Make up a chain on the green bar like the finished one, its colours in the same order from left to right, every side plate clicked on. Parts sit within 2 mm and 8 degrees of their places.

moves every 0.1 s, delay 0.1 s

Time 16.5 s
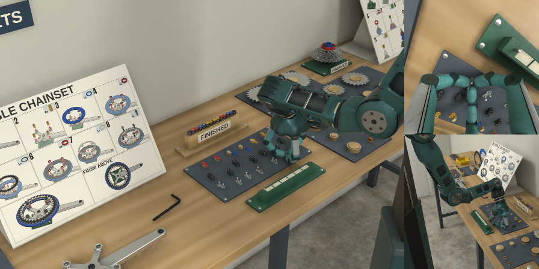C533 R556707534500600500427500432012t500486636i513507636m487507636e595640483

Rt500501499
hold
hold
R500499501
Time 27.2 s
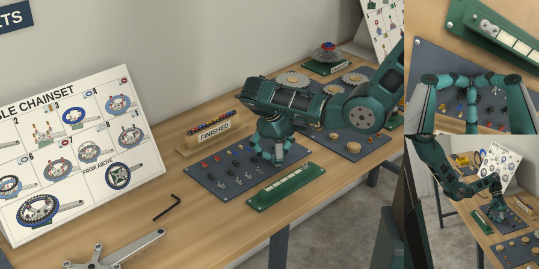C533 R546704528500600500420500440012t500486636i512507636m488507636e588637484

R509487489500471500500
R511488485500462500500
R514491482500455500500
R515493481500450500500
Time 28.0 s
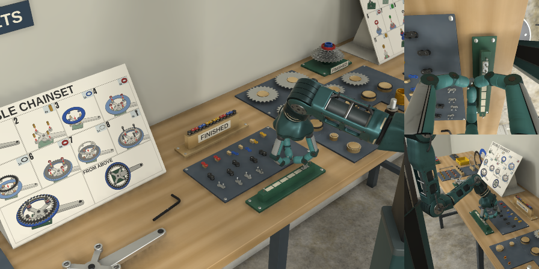C533 R556696515500600500523500403012t500486636i512507636m488507636e617644466

R508502490500473500500
R505504493500482500500
R503506496500491500500
R502508499499497500500
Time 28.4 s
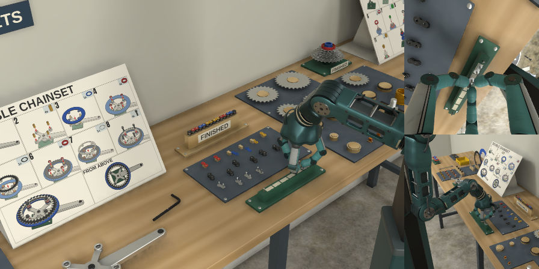C533 R559697510500600500562500422012t500486636i512507636m488507636e626643460

R501508500499499500500
R500506500
R500504500
R500502500
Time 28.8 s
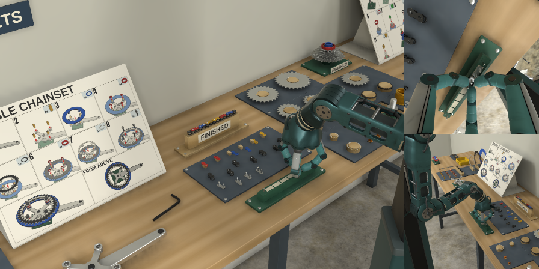C533 R560700510500600500564500423012t500486636i512507636m488507636e626643460

hold
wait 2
Rt500501499i499499499m501499499
Rt500499500i499500500m501500500
Ri501501500m499501500
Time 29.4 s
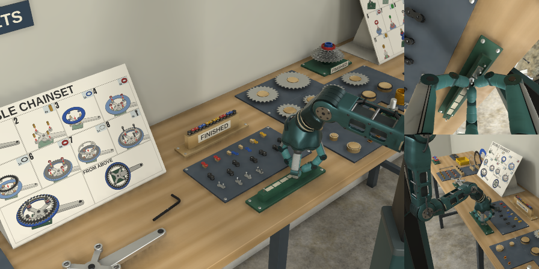C533 R560700510500600500563500423012t500486636i512507636m488507636e626643460

Rt500498500i502501500m498501500
hold
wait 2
R500499499
R501499498
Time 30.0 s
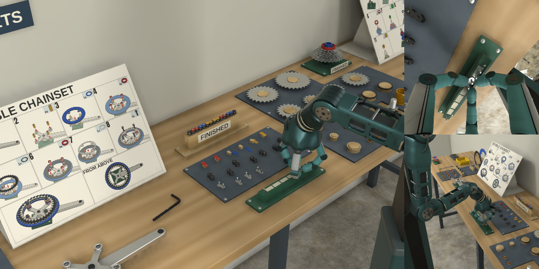C533 R560700510500600500563500423016t500484636i514508636m486508636e626643460

R502499497
R502501497
R502503498
R501503499
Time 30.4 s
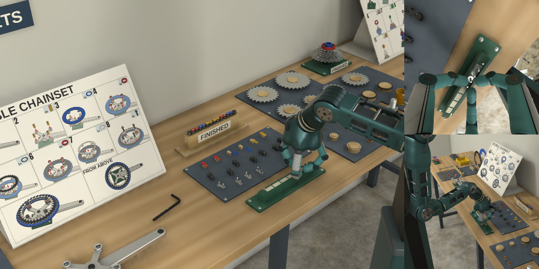C533 R560700509500600500563500423016t500484636i514508636m486508636e627643460

R500503498t500499501
R500502497
R500502497
R501502498
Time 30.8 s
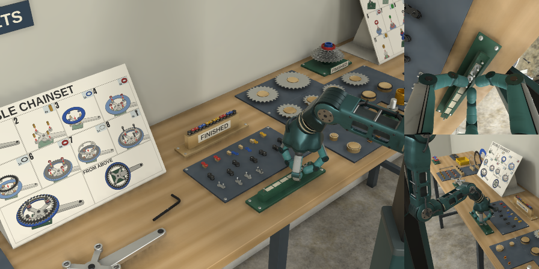C533 R560700509500600500564500423015t500484636i514508636m486508636e627643460

hold
R501501500t500499502
R500499502
R500498502
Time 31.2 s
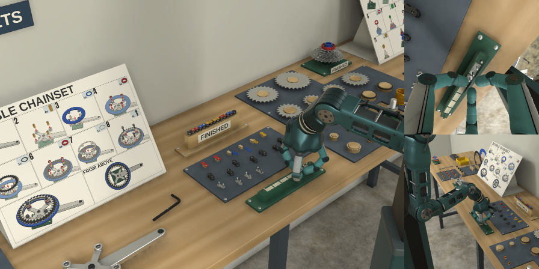C533 R560700508500600500564500423016t500484636i514508636m486508636e628643459

hold
R500500501
Rt500500499
hold
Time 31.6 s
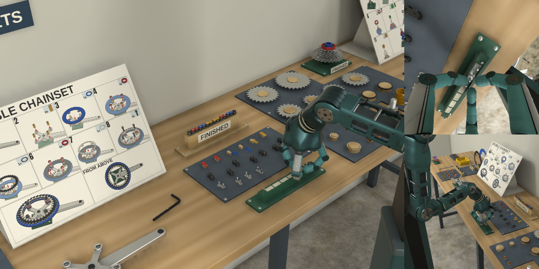C533 R560700509500600500563500423016t500483637i514508636m486508636e627643460

hold
R500499500
R500497500
R500494500
R500492500
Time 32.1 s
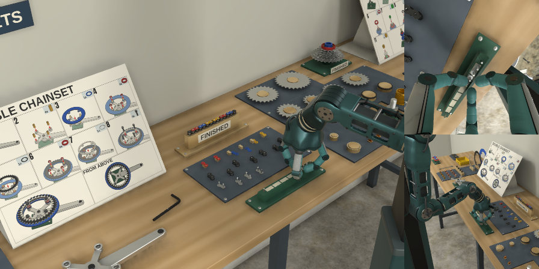C533 R560699509500600500563500423016t500483636i514508636m486508636e627643460

R501494501
R502496503
R507498507500502500500
R510499511500503500500
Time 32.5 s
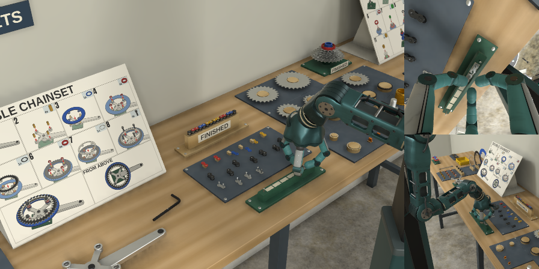C533 R561697510500600500563500423016t500483636i514508636m486508636e627643459

R510501510
R506502506500501500500
R503505503
R500507501
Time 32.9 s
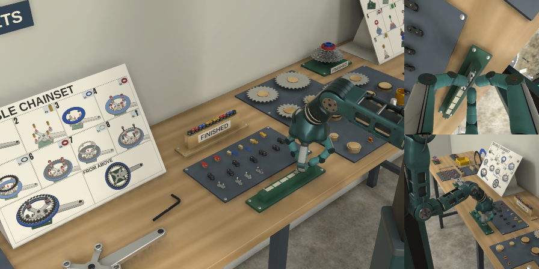C533 R565697513500600499561500421016t500483636i514508636m486508636e627643458

R499506500
R500504500
R500502500
hold
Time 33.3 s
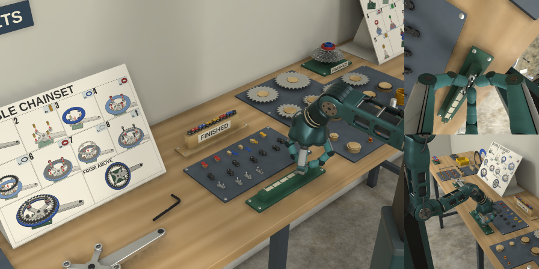C533 R564700513500600500561500421016t500483636i514508636m486508636e627643458

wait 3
R501500499
R502500498
R502502498
R501503499
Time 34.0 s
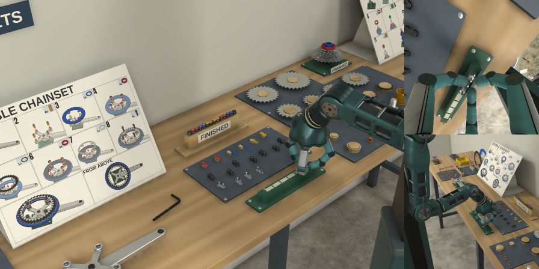C533 R565700513500600500561500421016t500483636i514508636m486508636e627643458

R500503499
R500502498
R501502497t500500501
hold
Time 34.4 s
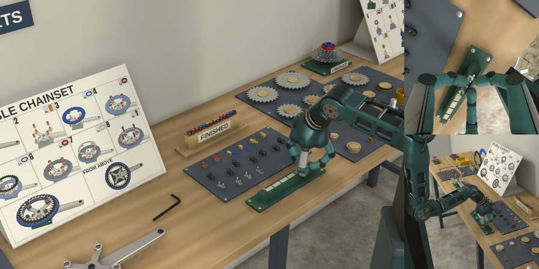C533 R565700513500600500561500421016t500483636i514508636m486508636e628642457

hold
hold
R501500500
R501499502
R500499502t500500501
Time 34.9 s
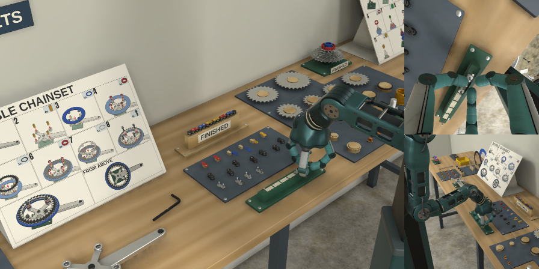C533 R565700513500600500561500421016t500483636i514508636m486508636e627642457

Rt500500501
hold
hold
R500498500t500496499i503502500m497502500
R500496500
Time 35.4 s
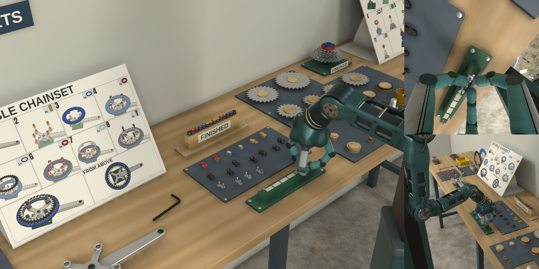C533 R565700513500600500561500421016t500483637i514508636m486508636e627643458

R500493500
R499492500500501500500t500499500
R497493501500504500500
R493495502501509500500
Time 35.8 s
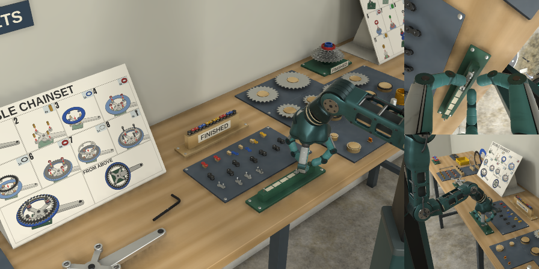C533 R565697513500600500559500419023t500480636i517510636m483510636e627643458

R487498502500519500500
R480500503500529500500
R473501505500539500500
R467502506500546500500
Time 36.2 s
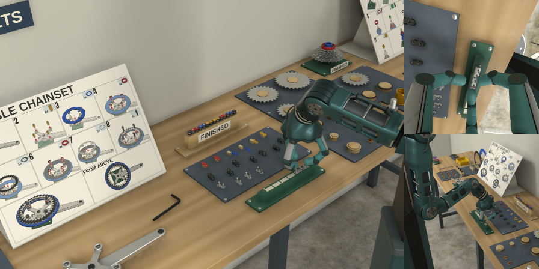C533 R557696514500600500523500403023t500480636i517510636m483510636e618644465

R463504507500550500500
R463507507500551500500
R467508506500547500500
R473509505500540500500
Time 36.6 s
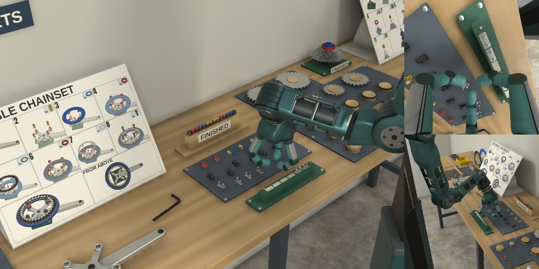C533 R542699517500600500452500412023t500480636i517510636m483510636e594641476

R480508504500530500500
R487506502500520500500
R494504501500510500500
R498502500500504500500
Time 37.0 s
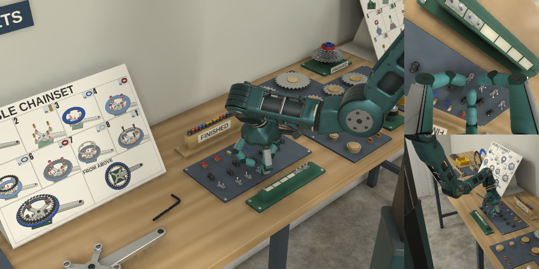C533 R535702518500600501427501431023t500480636i517510636m483510636e584636480

hold
hold
R500501500
hold
R500500500
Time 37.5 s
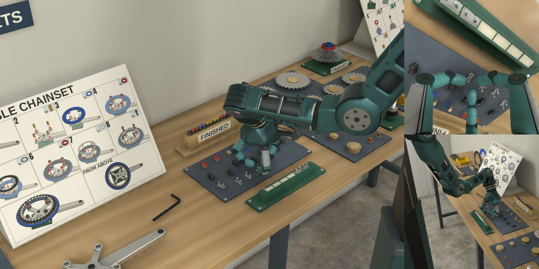C533 R535702518500600500426501433023t500480636i517510636m483510636e582636481

hold
hold
hold
R500504500
R500507500
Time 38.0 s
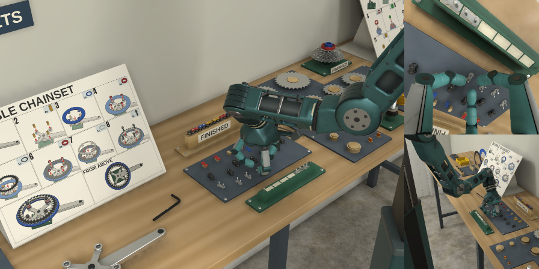C533 R535702518500600500426501433023t500480636i517510636m483510636e582636481

R500509501
R500509501
R500506500
R500503500
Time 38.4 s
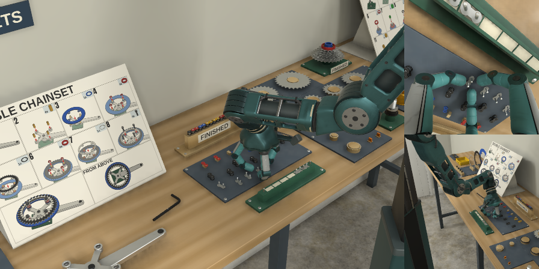C533 R535706518500600500426501433023t500480636i517510636m483510636e582635481

hold
R500501500
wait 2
Rt500505500i496498500m504498500
hold
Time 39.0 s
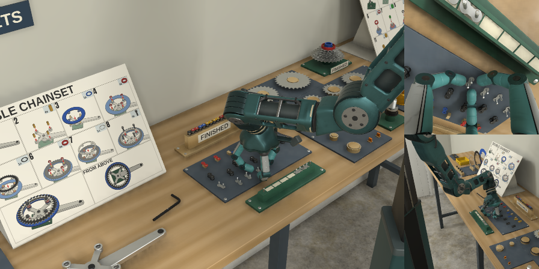C533 R535707518500600500426500433023t500480636i517510636m483510636e581635481

Rt500505500
Rt500504500i496498500m504498500
Rt500504501i496498501m504498501
hold
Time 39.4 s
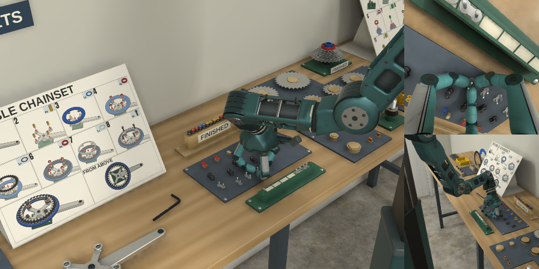C533 R535707518500600500426501433012t500486636i513507636m487507636e581635481

Rt500500499i499499499m501499499
R500502500499501500500t500501498i498499497m502499497
hold
R500501500500500500500
